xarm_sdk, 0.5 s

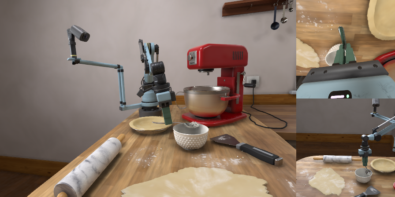R 416 -171 99, 7 14 -99, -85 52 1, 9. Camera 921 -559 299, -85 50 -16, 52 85 -5
arm.set_servo_cartesian([416.2, -171.5, 98.6, 179.3, 9.2, -121.5])
arm.set_gripper_position(82)

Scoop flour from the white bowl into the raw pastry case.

arm.set_servo_cartesian([423.7, -183.6, 103.8, 178.1, 25.0, -122.2])
arm.set_gripper_position(0)
